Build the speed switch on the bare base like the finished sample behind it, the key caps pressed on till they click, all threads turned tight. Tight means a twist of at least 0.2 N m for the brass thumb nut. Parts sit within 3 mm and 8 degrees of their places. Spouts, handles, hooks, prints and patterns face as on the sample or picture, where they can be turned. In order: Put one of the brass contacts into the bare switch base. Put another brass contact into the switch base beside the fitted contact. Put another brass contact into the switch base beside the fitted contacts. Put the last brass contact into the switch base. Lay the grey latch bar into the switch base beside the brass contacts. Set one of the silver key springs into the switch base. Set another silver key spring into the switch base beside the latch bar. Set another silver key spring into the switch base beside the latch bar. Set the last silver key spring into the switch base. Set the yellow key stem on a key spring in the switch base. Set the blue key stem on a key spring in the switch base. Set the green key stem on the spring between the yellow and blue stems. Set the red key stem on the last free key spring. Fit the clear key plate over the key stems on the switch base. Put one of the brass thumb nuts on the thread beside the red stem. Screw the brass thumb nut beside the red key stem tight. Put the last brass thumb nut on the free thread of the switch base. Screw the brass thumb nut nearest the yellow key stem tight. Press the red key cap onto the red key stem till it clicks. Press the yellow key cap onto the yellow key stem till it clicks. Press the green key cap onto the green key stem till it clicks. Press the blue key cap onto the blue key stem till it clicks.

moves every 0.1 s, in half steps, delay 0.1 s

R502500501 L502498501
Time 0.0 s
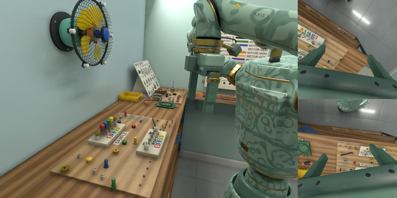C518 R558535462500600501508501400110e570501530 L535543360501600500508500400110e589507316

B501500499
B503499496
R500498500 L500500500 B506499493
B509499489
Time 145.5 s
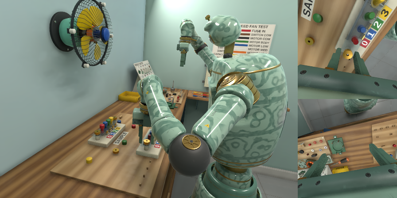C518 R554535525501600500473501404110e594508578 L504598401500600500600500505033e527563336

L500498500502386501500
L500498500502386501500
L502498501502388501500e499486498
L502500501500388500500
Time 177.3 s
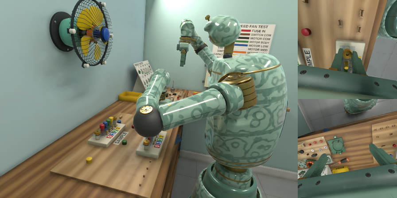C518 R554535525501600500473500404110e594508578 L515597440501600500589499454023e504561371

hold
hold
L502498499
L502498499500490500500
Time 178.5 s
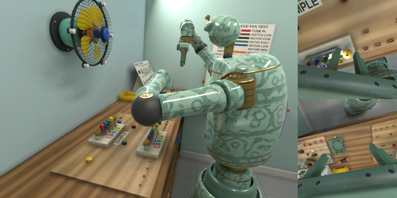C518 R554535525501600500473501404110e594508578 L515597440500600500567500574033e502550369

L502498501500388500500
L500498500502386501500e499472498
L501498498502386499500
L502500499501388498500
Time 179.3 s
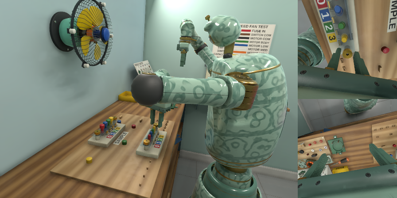C518 R554535525501600500473501404110e594508578 L515597440500600500416500554033e502535369

L502498501502388501500
L502500499500388500500e502474507
L502500499501386498500
L500498500501386498500
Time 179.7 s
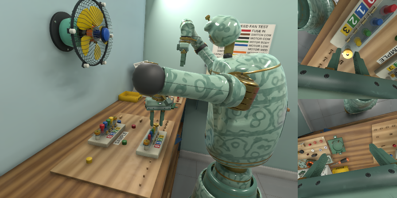C518 R554535525501600500473501404110e594508578 L515597440500600500405500470033e502528370

L500498500500388500500
L502498501500388500500
L502500501502386501500
L500500500502394501500
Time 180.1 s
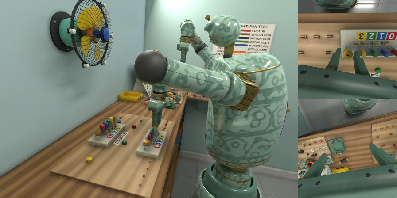C518 R554535525501600500473501404110e594508578 L515597440500600500462500408033e503521372

L501498498501436498500
L501498498501478498467
hold
hold
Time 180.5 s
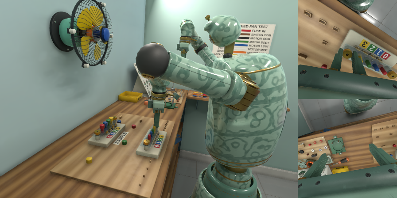C518 R554535525501600500473501404110e594508578 L515597439500600500501500400024e504516373

hold
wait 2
L502500501499548502500
L502500501499598502500
L502500501500614500500e493540490
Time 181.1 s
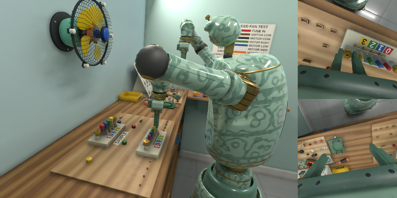C518 R554535525501600500473501404110e594508578 L515597439499600500476500403023e504517372

L502500501500614500500
L502500501500614500500
L502500501498614501500
L501500502498614501500
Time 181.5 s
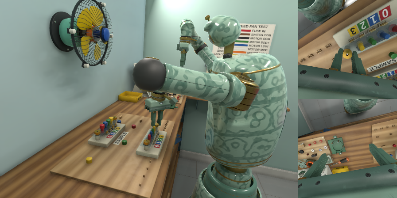C518 R554535525501600500473500404110e594508578 L515597439500600500410500456023e503525370

L501500502499614502500
L502500501500614500500
L502500501499614502500e497540495
L502500501499614502500
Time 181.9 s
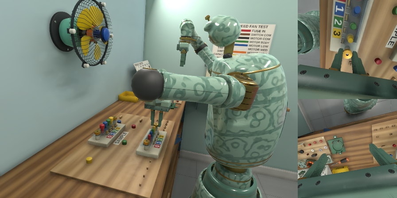C518 R554535525501600500473501404110e594508578 L515597439500600500409500541023e502532369

L502500501500614500500
L502500501500614500500
L502500501500614500500
L502500501500614500500
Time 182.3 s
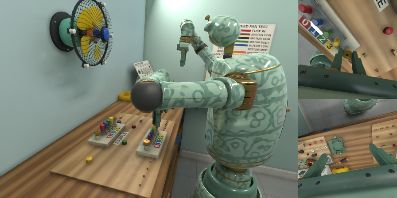C518 R554535525501600500473500404110e594508578 L515597440500600500473500596023e502540368

L502500501500614500500
L502500501500614500500
L502500501499614502500e503540503
L502500499499614502500
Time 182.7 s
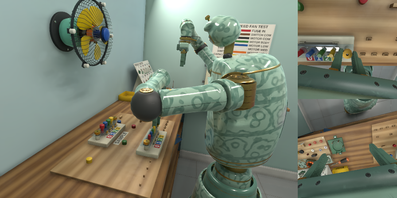C518 R554535525501600500473501404110e594508578 L515597440501600500556500583023e502547369

L502500499500612500500
L501500498500612500500
L501500498499614502500e506538508
L501500498499614502500
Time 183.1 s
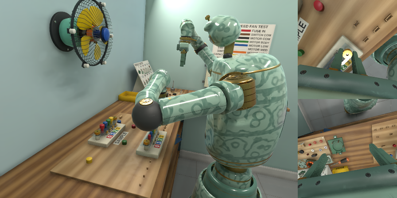C518 R554535525501600500473500404110e594508578 L515597440501600500599499510023e503555369

L500500500499606502500
L500500500499564502500
L501500498499522502510
hold
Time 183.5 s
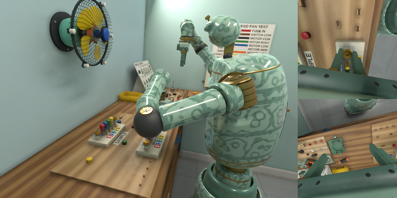C518 R554535525501600500473500404110e594508578 L515597440501600500587499451023e504561371

hold
hold
L500498500500490500500
L500498500500450500500e499488498
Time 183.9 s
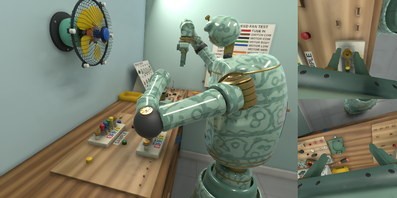C518 R554535525501600500473501404110e594508578 L515597439500600500587500451033e504561371

L502498501500408500500
L502500501500392500500
L500500500502388501500
L500498500502386501500e496468493
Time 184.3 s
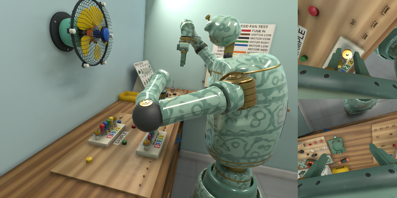C518 R554535525501600500473501404110e594508578 L515598440500600499599500517033e503556370

L502498501502386499500
L502498501500388500500
L501498498500388500500
L500498500502386501500
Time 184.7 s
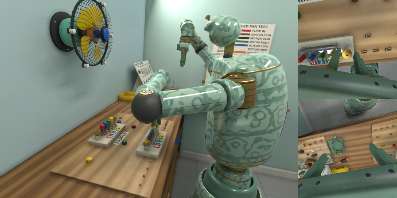C518 R554535525501600500473501404110e594508578 L515597440500600499550500586033e502548369

L502498501502386499500e499472498
L502498501501388498500
L500500500500388500500
L500498500500386500500
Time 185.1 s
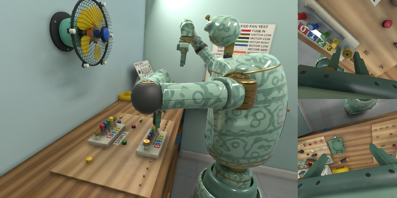C518 R554535525501600500473501404110e594508578 L515597440500600500466500594033e502541368

L502498499501386498500
L502498499502388499500
L500498500502388501500e501474502
L500498500500386500500
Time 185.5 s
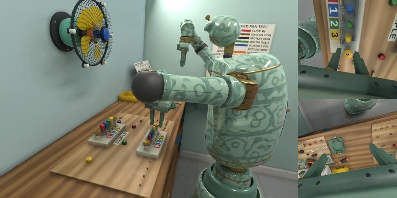C518 R554535525501600500473501404110e594508578 L515597440500600501406500534033e502533369

L502500501501386498500
L502500501501388498500
L501498498500388500500
L500498500500386500500
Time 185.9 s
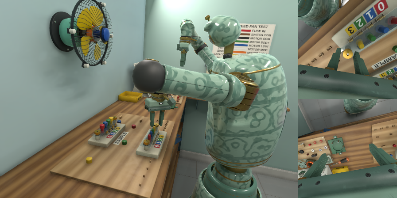C518 R554535525501600500473501404110e594508578 L515597440500600500413500450033e502526370

L500498500502386499500
L500498500502388499500
L502498499500396500500e505476512
L502500501500436500500
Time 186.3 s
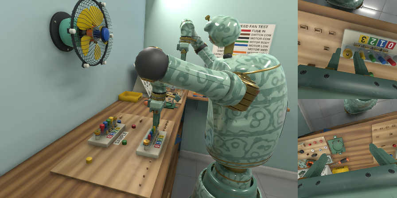C518 R554535525501600500473501404110e594508578 L515597440500600500482500402033e504519372

L500500500500478500467
hold
hold
hold
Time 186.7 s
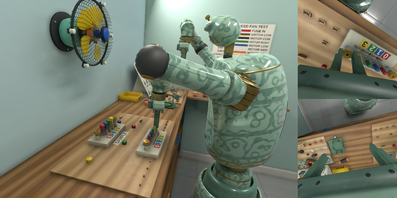C518 R554535525501600500473501404110e594508578 L515597439500600499501499400023e504517373

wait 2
L502498501500548500500
L502498501500598500500
L502498501500614500500
L502498501500614500500
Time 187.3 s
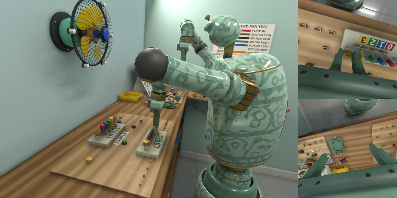C518 R554535525501600500473501404110e594508578 L515598439500600500465500406023e503520372

L502498501500614500500
L502498501499614502500
L502498501499614502500
L502498501499614502500
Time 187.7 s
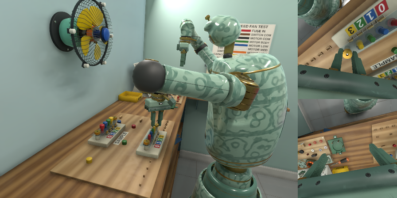C518 R554535525501600500473501404110e594508578 L515598439500600500406500467023e502527370

L502498501499614502500
L502498501499614502500
L502498501499614502500
L502498501499614502500e498538499
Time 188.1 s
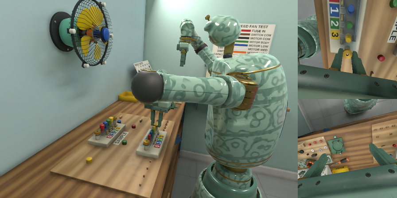C518 R554535525501600500473501404110e594508578 L515598440501600500414501551023e502534369

L502498501499614502500
L502498501499614502500
L502498501499614502500
L500498500500614500500
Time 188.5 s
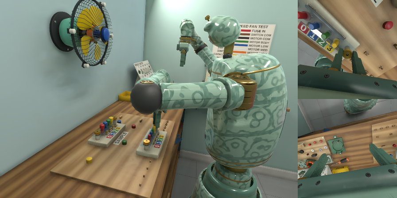C518 R554535525501600500473501404110e594508578 L515598440500600500485500599023e502542369

L500498500500614500500
L500498500500606500500
L500498500500564500500
L502498501500522500510
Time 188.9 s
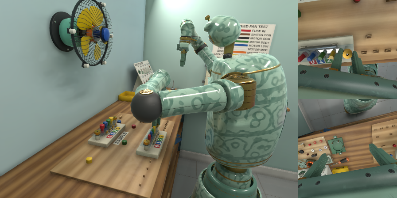C518 R554535525501600500473501404110e594508578 L515598440501600500564500576023e502549369

hold
hold
hold
L501500498500492500500
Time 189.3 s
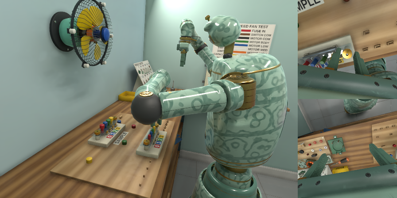C518 R554535525501600500473501404110e594508578 L515597440501600500572500570033e502549369

L501500498500454500500e501494498
L500498500500414500500
L502498501500398500500
L502500501502394501500
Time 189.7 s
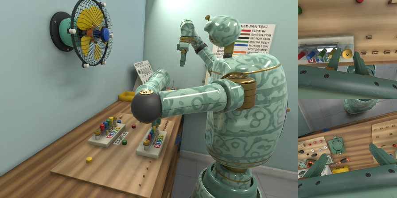C518 R554535525501600500473501404110e594508578 L515598440501600500544500590033e502547369

L500500500502394501500
L500498500500394500500
L502498501501394498500
L502498501501396498500e500476500
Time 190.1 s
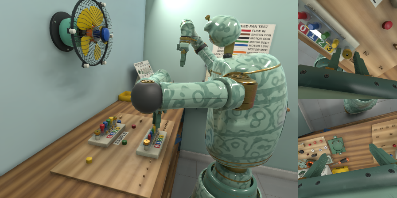C518 R554535525501600500473501404110e594508578 L515598440500600500464500593033e502539369

L501498498500396500500
L501498498500394500500
L500498500500394500500
L500500500500394500500
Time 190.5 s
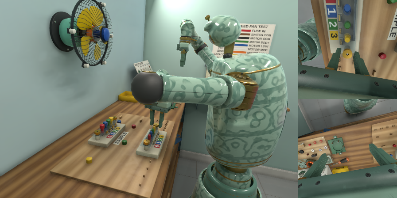C518 R554535525501600500473501404110e594508578 L515598440500600500408500539033e502533369

L502500501502394501500
L502498501502396499500
L500498500502396499500
L500498500500394500500e503474505
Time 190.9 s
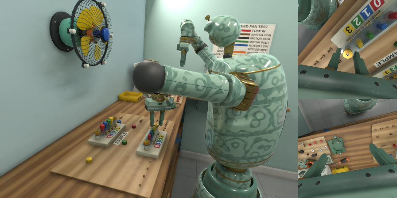C518 R554535525501600500473501404110e594508578 L515598440500600500409500460033e502526370

L502498501500394500500
L502498499500402500500
L501500498500440500500
L500500500500480500467
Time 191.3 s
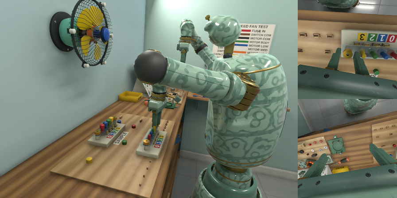C518 R554535525501600500473501404110e594508578 L515597440499600500465499406033e503520372

hold
L502498501
hold
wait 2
L502498501502538499500
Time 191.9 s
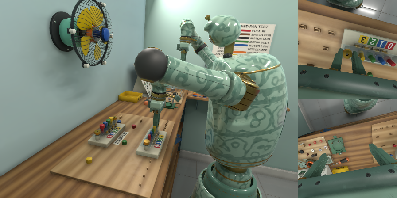C518 R554535525501600500473501404110e594508578 L515598439499600499473499404023e503519372

L502498501500574500500
L502498501500572500500
L502498501500558500500
L502498501500552500500
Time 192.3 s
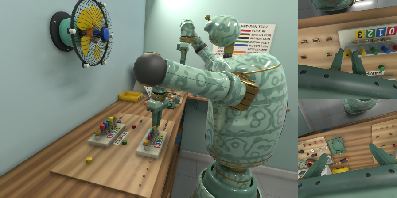C518 R554535525501600500473501404110e594508578 L515598439500600500438500422023e503523371

L502498501500548500500
L502498501500548500500
L502498501500548500500
L502498501499548502500
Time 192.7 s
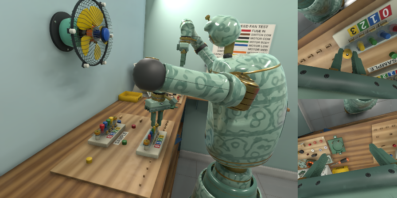C518 R554535525501600500473501404110e594508578 L515598440500600500413500451023e502526370

L502498501499550502500
L502498501499550502500
L502498501500486500500
hold
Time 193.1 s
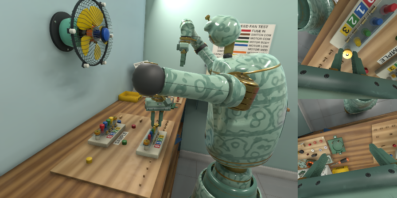C518 R554535525501600500473501404110e594508578 L515598440500600501401500486024e502529369

hold
hold
hold
L502498501500542500500
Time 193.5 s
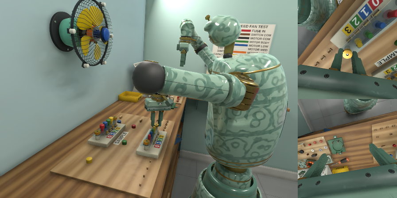C518 R554535525501600500473501404110e594508578 L515598440500600500404500472023e502527370

L502498501498584499500
L502498501498600501500
L502498499499602502500
L501500498500602500500
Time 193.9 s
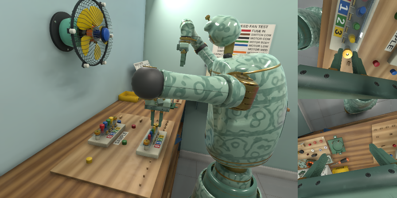C518 R554535525501600500473501404110e594508578 L515598440500600500405500531025e502531370

L501500498500596500500
L500500500499560502500
hold
L502500501500504500500
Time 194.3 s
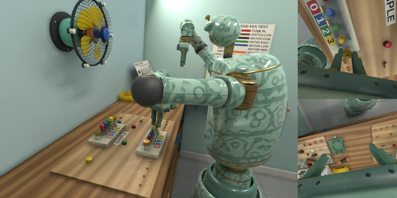C518 R554535525501600500473501404110e594508578 L515598440500600500434500575024e502536369

hold
L502500501500502500510
L502500501500502500509
hold
hold
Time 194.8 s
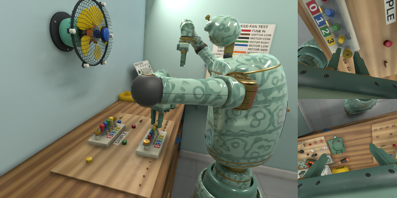C518 R554535525501600500473501404110e594508578 L515598440500600500435500576033e502536369

L501496498
L501488498
L500480500
L499474502
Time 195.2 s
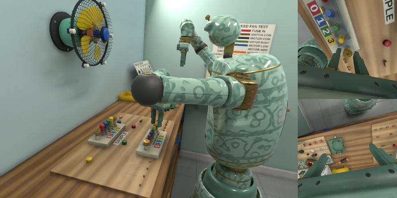C518 R554535525501600500473501404110e594508578 L515596440500600500435500576033e502535369

L494472505500498500497
L477482514500494500500
L457494527500488500500
L438502540500484500500
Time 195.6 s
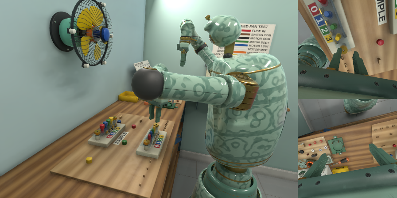C518 R554535525501600500473501404110e594508578 L511592442500600500433500574030e502532370

L423508550500480500500
L420520552500480500500
L426532547502482501500
L444530536501486502500
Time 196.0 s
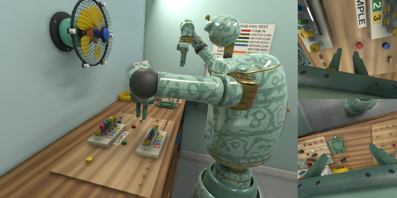C518 R554535525501600500473501404110e594508578 L495595453501600499423501564030e499534380

L467522522501490502500
L485512510
L495506503
L500502500
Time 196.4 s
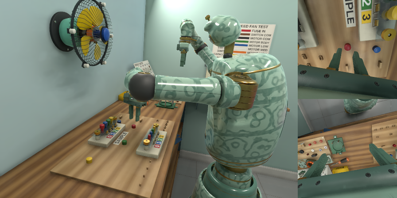C518 R554535525501600500473501404110e594508578 L488599457500600500419500559030e498538385

hold
hold
L501514498
L501528496
L501530496
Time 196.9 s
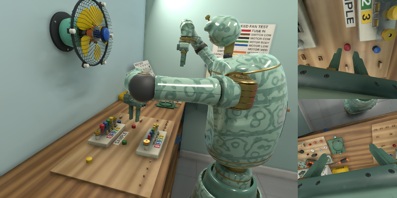C518 R554535525501600500473501404110e594508578 L488601457500600500419500559030e498539385

L501526498
L500522500
L502518501
L500512500
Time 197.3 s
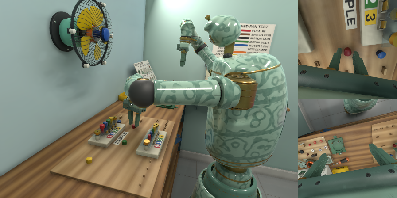C518 R554535525501600500473501404110e594508578 L488607456500600500419500559030e498543385

L500508500
hold
hold
L501498498500500500470
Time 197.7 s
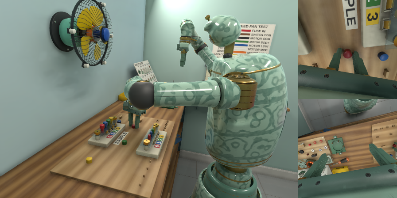C518 R554535525501600500473501404110e594508578 L488609456500600500419500559030e499544385

hold
hold
hold
L502496501
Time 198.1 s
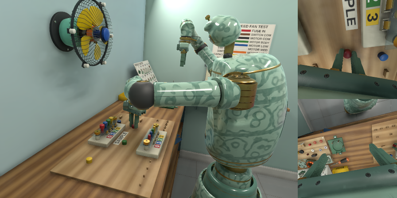C518 R554535525501600500473501404110e594508578 L488609456500600500419500559020e499544385

L502486501
L502472499
L506448487
L512430474
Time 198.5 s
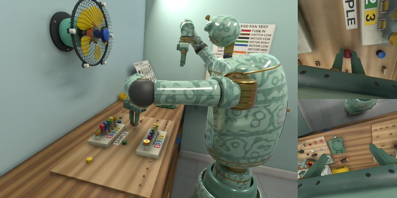C518 R554535525501600500473501404110e594508578 L488605456500600500419500559020e498542385

L521430450
L530440425
L536462411
L540482405
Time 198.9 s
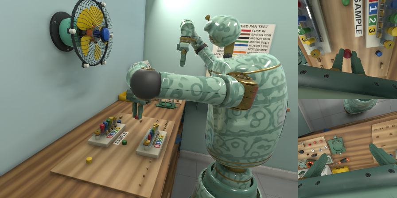C518 R554535525501600500473500404110e594508578 L493591443499600501419499559020e501533374

L541494404
L541500404
L538504407
L535506414
